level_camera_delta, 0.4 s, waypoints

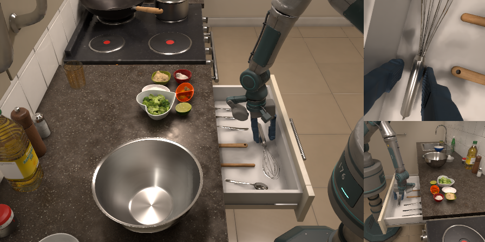R 275 871 833, 17 97 -17, -99 17 0, 36. Camera 892, 0 69 73, 100 1 0

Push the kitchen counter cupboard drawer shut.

R512403520496524507500
